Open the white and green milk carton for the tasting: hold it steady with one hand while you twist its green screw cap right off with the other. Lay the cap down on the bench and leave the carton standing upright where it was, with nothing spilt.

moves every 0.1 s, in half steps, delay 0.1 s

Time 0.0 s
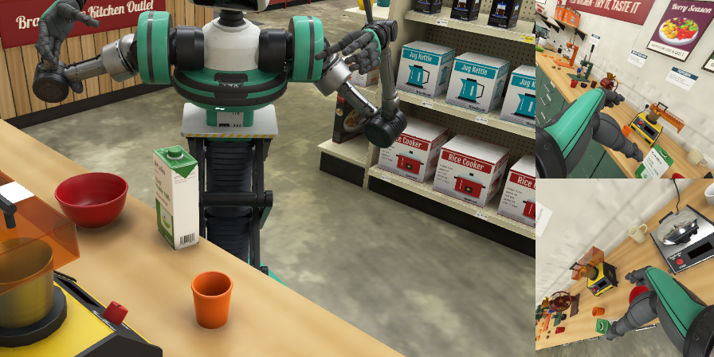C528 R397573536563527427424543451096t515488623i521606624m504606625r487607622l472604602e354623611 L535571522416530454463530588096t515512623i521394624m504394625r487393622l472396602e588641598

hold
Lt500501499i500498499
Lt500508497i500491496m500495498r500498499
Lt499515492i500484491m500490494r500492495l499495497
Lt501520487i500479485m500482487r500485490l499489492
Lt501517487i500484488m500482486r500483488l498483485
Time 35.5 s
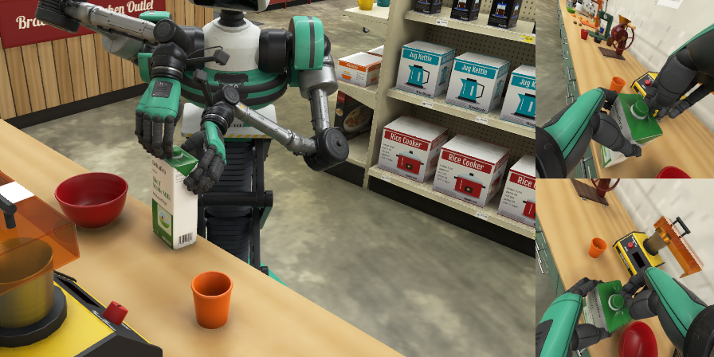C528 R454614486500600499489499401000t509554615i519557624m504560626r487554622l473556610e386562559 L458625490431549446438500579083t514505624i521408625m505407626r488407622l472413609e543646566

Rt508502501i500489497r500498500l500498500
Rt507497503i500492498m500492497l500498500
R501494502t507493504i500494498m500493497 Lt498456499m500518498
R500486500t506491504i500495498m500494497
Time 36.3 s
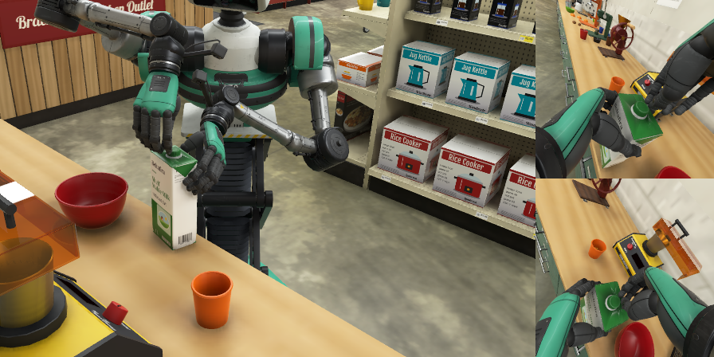C528 R454610486500600500490500400003t513541622i521559625m504559625r487558622l471559610e385562560 L458625490431549447439500579082t514505624i521408625m504408626r488407622l472413609e543646565

R508496502500542500500i500509500m500508500r500510500l501509499
R502500500500580500500i500503500r500505500l502506499
R502500499500602500500
R502498499500606502500e599478475
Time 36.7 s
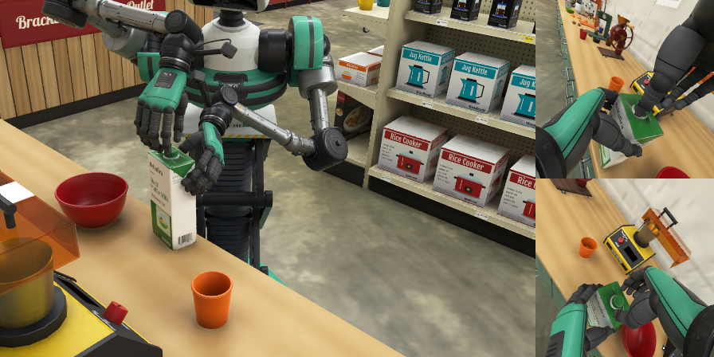C528 R456609487500600500471500404039t515520625i521574626m504574626r487573622l471574610e393558557 L457625489431549447439500579083t515506624i522408625m505408626r488407622l472413609e542646565

R500500500500606502500
R500498500500600502500
R500502500502564500500
R500500498502524500500 Lt498456499
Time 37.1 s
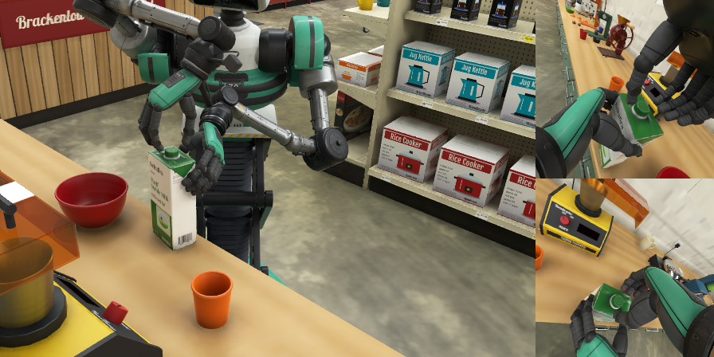C528 R456609487501600499413500450040t515519625i521574626m504574625r487575622l472577609e412556552 L458625489431549447439500579083t515506624i522408625m505408626r488407622l472413609e542646565

hold
hold
R500500500
R500500500
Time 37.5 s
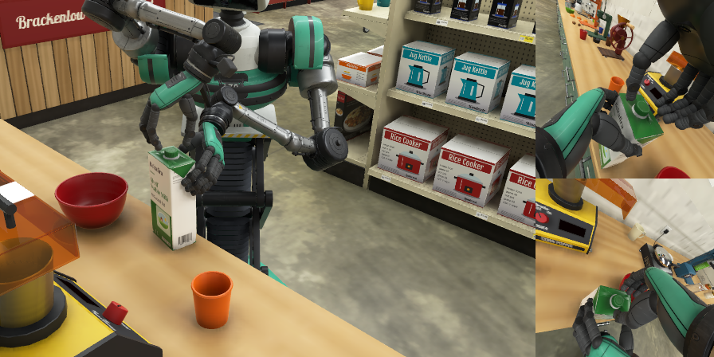C528 R456609487500600500405500468040t515519625i521574626m504574625r487575622l472577609e415557551 L458625489431549447439500579082t515505625i522408625m505408626r488407622l472413609e542646565

R500502500498500501500
R498512500492500506500
R498524501487500509500
R500526502490500508500
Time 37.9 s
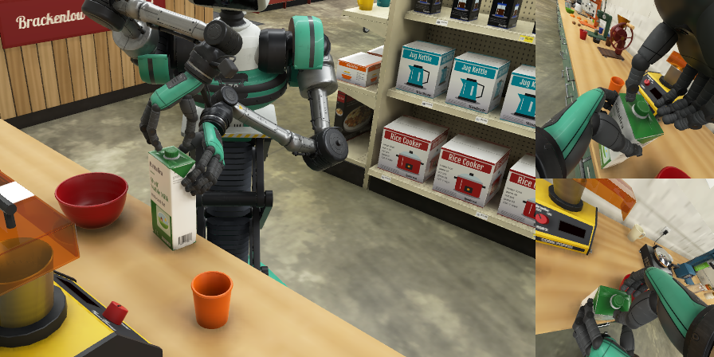C528 R456610487498600498405498467040t515519625i521574626m504574625r487575622l472577609e415557551 L458625489431549447439500579082t516505625i522408625m505408626r488407622l472413609e542646565

R500520500
R499512498
hold
hold
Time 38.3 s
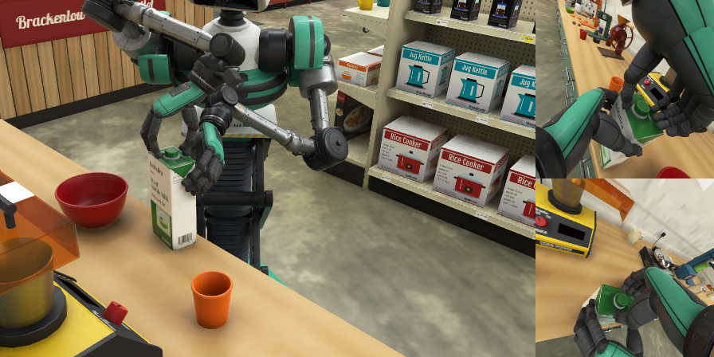C528 R456614487495600493406493468040t515519625i521574626m504574625r487575622l472577609e415558550 L458625489431549447439500579082t516505625i522408625m505408626r488407622l472413609e542646565

R500504500
hold
hold
Rt500505500i500497500m500497500r500497500l500497500
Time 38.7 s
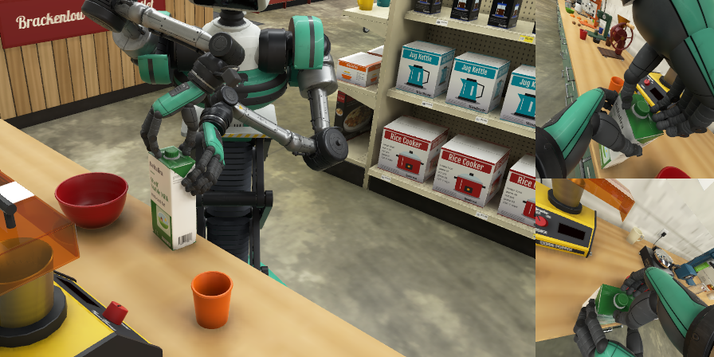C528 R456614487495600493406493468040t515519624i521574626m504574625r487575622l472577609e415558550 L458625489431549447439500579082t516505625i522408625m505408626r488407622l472413609e542646565

R500504500500500502500t500510500i500491500m500491500r500491500l500491500
Rt500514500i500488500m500488500r500488500l500487500
Rt500514500i500487500m500487500r500487500l500488500
Rt500514499i500499499m501494499r500494500l500495500
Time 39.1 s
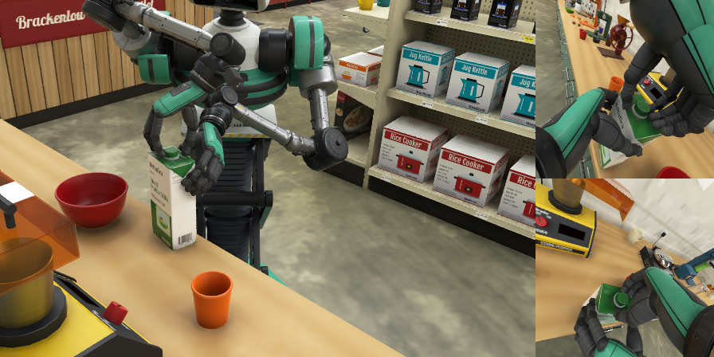C528 R456614487495600493406493468029t515523625i521568626m503566626r487567622l472569609e415558550 L457625489431549447439500579082t516505625i522408625m505408626r488407622l472413609e542646565

Rt501507498i500495498m501499499r500496500l500496500
R499508498t502519493i499489496m501497497
Rt503531486i499480493m500491495
Rt505540479i499475490m500488494
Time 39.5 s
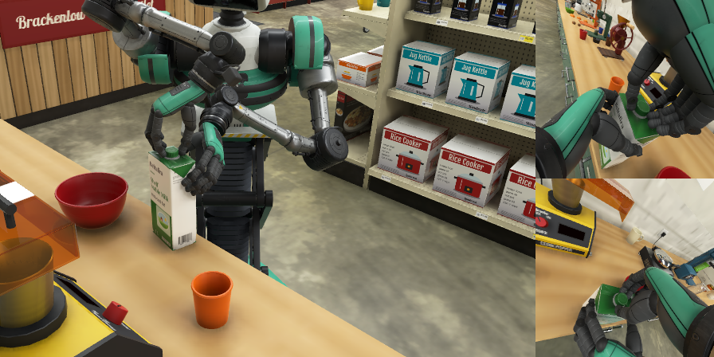C528 R456613487495600493406493468020t515529625i521566626m504563626r487559622l472561609e415558550 L458625489431549447439500579082t516505625i522408625m505408626r488407622l472413609e542646565

Rt505539480i499474489m501488494
Ri498473489m501486495r500498500l500499500
hold
hold
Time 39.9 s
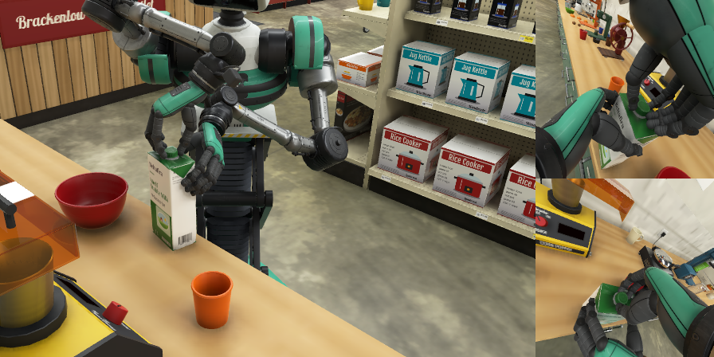C528 R456614488495600493406493468016t516532623i527565626m504562625r487558622l472560609e415558550 L457625489431549447439500579082t516505625i522408625m505408626r488407622l472413609e542646565

R497504497503456503500m502485494
R495504497505412505500
R494504499504390507500e404490532
R497504497504396507500
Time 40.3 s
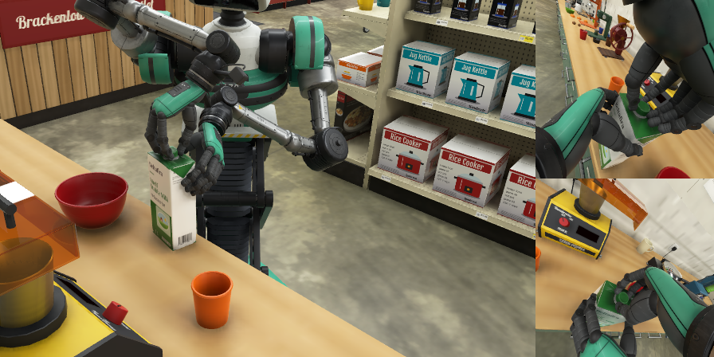C528 R456614487495600494414492450012t518533623i532558624m503563625r487557622l472560609e408556552 L457625489431549447439500579082t517505625i522408625m505408626r488407622l472413609e542646565

R499502496503432505500t500535482i488479490m502487493
R501502494502470500500i487483493m501491495
Rt495533484i487482493m501494497
R501504496500498500500t494531484i489478491
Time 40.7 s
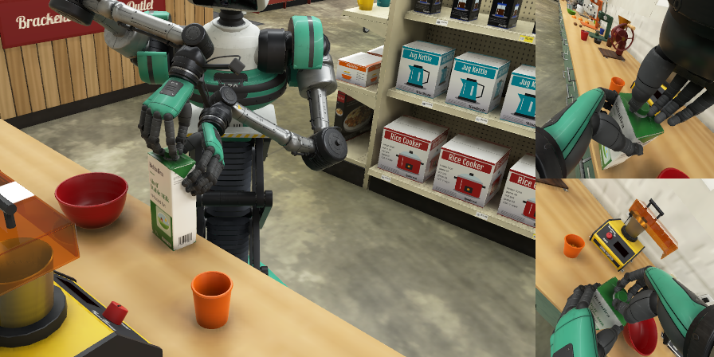C528 R455614488495600493457492410009t526536622i532563625m503558624r487557622l472560609e396557557 L458625489432549446438500578082t518505625i521407625m505407626r488407622l472413609e542646565

Rt493529485i494471489
Lt494456499i499529498
Rt492529485i490476490
Rt492528486i487483493
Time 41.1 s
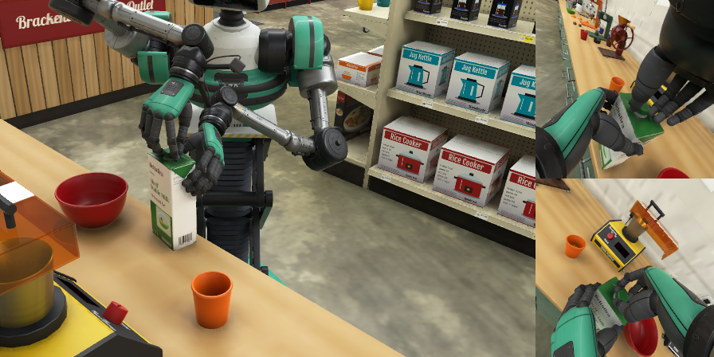C528 R456614488495600493457491410007t526538622i534561625m502559624r487557622l472560609e396557557 L458625489432549446438500579082t518505625i521407625m505407626r488407622l472413609e542646565

hold
Rt492526487
Rt493526487
Ri493477492m504491496
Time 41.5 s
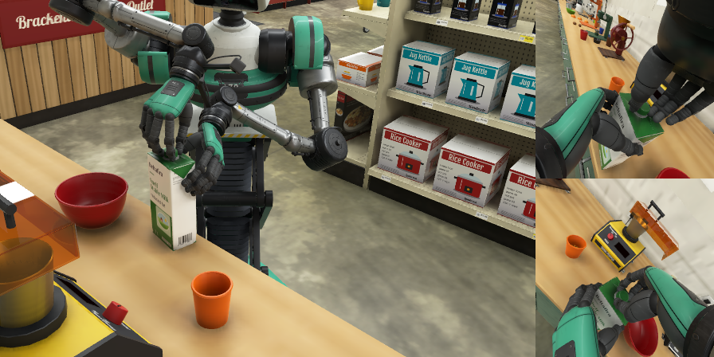C528 R456614488495600493457491410010t524538622i528566626m501561625r487557622l472560609e396557557 L457625489432549446438500579082t517505625i522408625m505407626r488407622l472413609e542646565

Rt493527486
hold
Lt493456498r501508501
R498504493502498500500
R498504493502486500500t491527486
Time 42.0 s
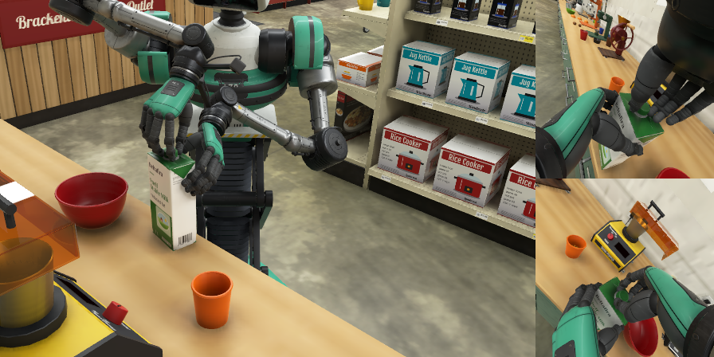C528 R456614488495600492457491410010t524538622i528567626m501561625r487557622l472560609e396557557 L457625489432549446438500579082t517505625i522408625m505407626r489407622l472413609e542646565

R498504493502476500500
R497504495502480500500 Lm501518498r500507500
Ri494476491m503488495
hold
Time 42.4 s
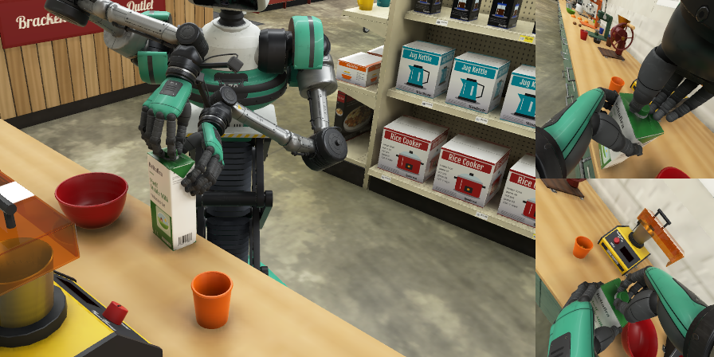C528 R456614488495600492468491406011t524538622i526565626m502563626r487557622l472560609e393558558 L457625489432549446438500579082t516505625i522408625m505407626r489407622l472413609e542646565

Rt490528486i494477491m503487494
R497502495502496500500
R497504495502486500500
R497504495504476501500
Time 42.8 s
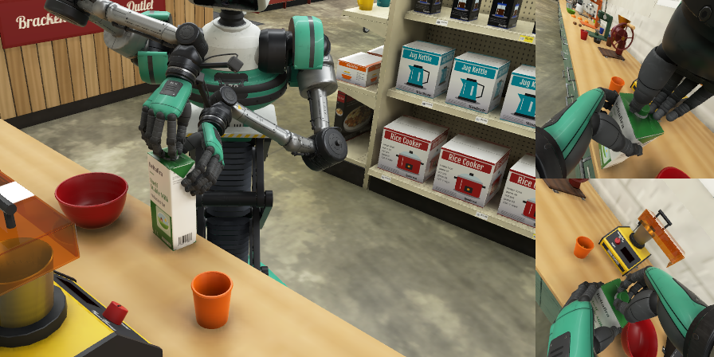C528 R456614488494600492470491405011t524537622i526564626m501563626r487557622l472560609e392558558 L457625489432549446438500579082t516505625i522408625m505407626r489407622l472413609e542646565

R497502495502480500500t489528485i495478491
R497504497
Rt489529485m503485494
R496502499502498500500
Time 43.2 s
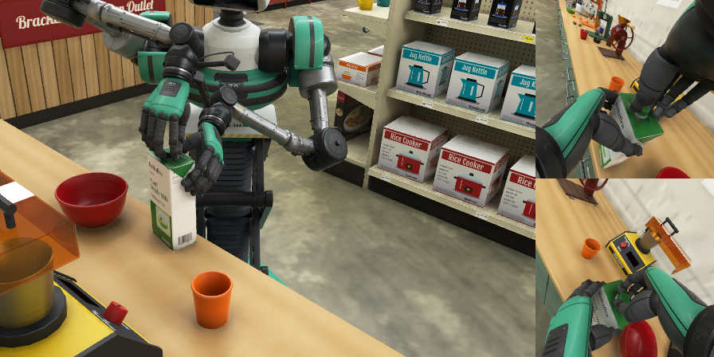C528 R456614487495600492480492402011t523537622i525562625m502564626r487557622l472560609e390559559 L457625489432549446438500579082t516505625i522408625m506407626r489407622l472413609e542646565

Rt489530484m503485493
R497504497
Rt495523490i496485495m502488495
Rt496508498i499495499m501496499
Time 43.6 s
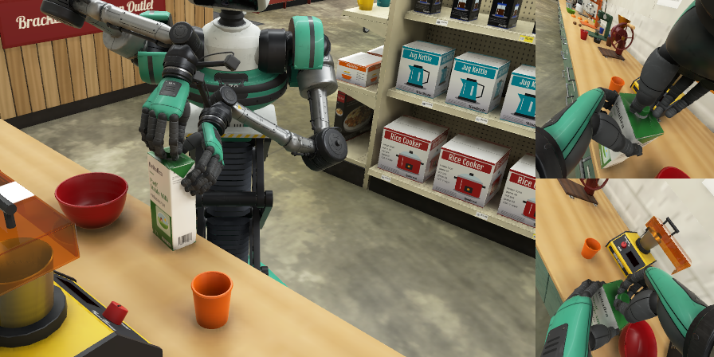C528 R456614487495600493480492402011t523537622i525562625m502564626r487557622l472560609e390559559 L457625489432549446438500579082t516505625i522408625m506407626r489407622l472413609e542646565

Rt500499500i501500500m500501500r500501500l500501500
Rt499499500i501501500r500502500l500502500
Rt499498500i500501500m500502500r500503500l500503500
Rt498498500i500502500m500502500r500503500l500503500
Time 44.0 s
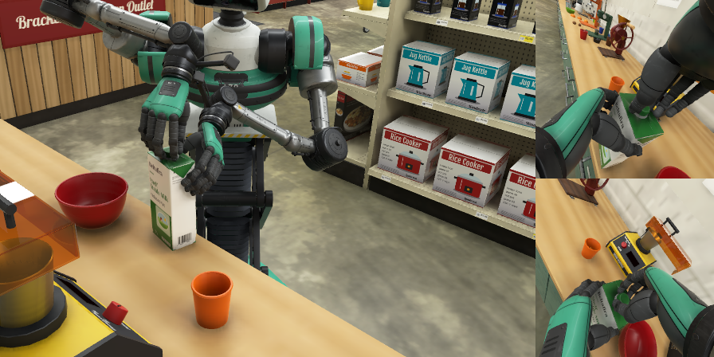C528 R456614487495600493480492402015t525535623i526564626m502566626r487558622l472561609e390559559 L457625489431549447439500579082t516505625i522408625m506407626r489407622l472413609e542646565

Rt497493500i500505499m500506499r500507500l500507500
Rt493486501i498509499m501508499r500513500l500511500
Rt490483502i497506500m501506500r500510500l500511500
Rt488484502i497503500m501502500r500507500
